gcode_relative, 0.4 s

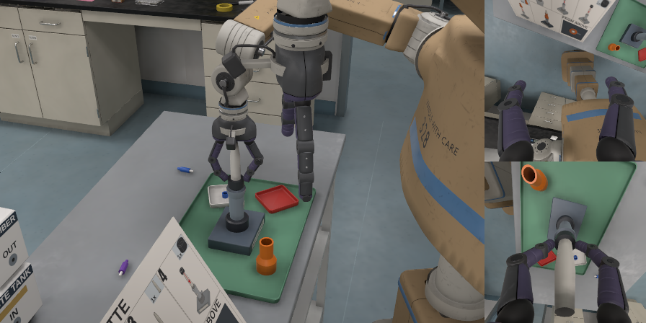R 427 -252 171, 0 0 -100, 98 -18 0, 32, tips 0 -25 146, 0 24 147. L 369 177 481, 0 0 -100, 0 -100 0, 126, tips 0 75 146, 0 -74 147. Base. Camera 471 767 848, -5 -85 -53, -100 7 -2

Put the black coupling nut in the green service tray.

T1 G91 G1 X-0.1 Y0.0 Z0.3 A-0.2 B-0.3 C23.1 S15.0
T1 M100 (thumb) 0.0 7.1 -1.7
T1 M100 (index) 0.0 -7.6 -2.4
